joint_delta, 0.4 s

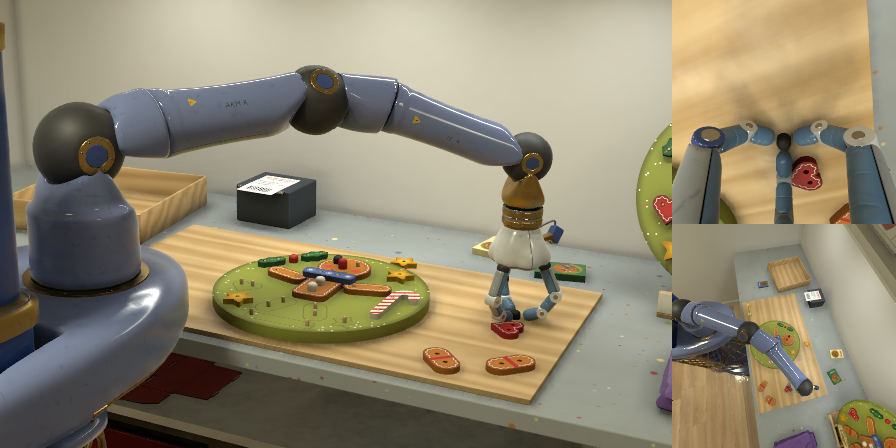R joints 29 81 -46 43 49 70 80, 520 -441 10, 0 0 -100, -76 -64 0, 23, tips 0 -20 133, 17 10 133, -17 10 133. Torso joints 541. Base. Camera -1009 -859 650, 86 41 -30, 43 -90 2

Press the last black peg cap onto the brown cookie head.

R499499500502500499499488t500506500i495497500m505497500 B500500500
